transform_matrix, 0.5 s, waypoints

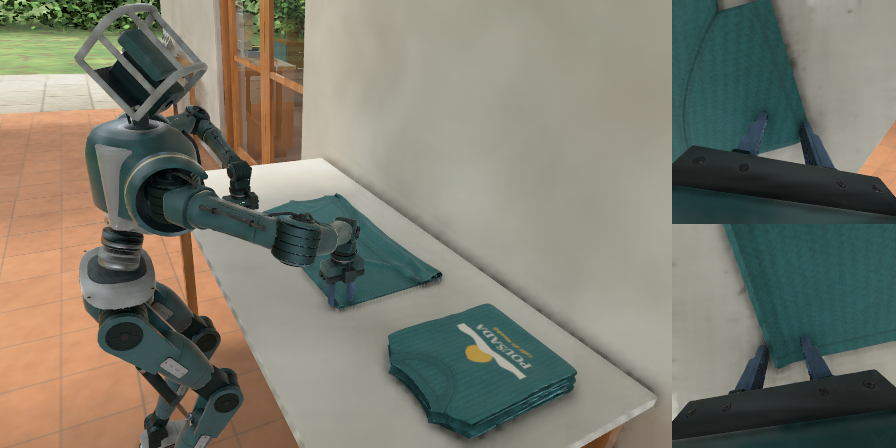R 445 -297 15, 0 0 -100, 100 0 0, 45. L 323 193 15, 1 0 -100, -100 -1 -1, 45. Base. Camera -80 -1186 757, 44 78 -45, 89 -46 6
right matrix: -0.002 1.000 0.002 0.445 1.000 0.002 -0.004 -0.297 -0.004 0.002 -1.000 0.015; gripper: 0.045
left matrix: 0.007 -1.000 0.010 0.323 -1.000 -0.007 0.005 0.193 -0.005 -0.010 -1.000 0.015; gripper: 0.045
base: 0.000 0.000 0.000

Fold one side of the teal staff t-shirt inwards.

right matrix: -0.002 1.000 0.001 0.445 1.000 0.002 -0.004 -0.297 -0.004 0.001 -1.000 0.014; gripper: 0.037
left matrix: 0.006 -1.000 0.008 0.323 -1.000 -0.006 0.000 0.194 0.000 -0.008 -1.000 0.014; gripper: 0.034
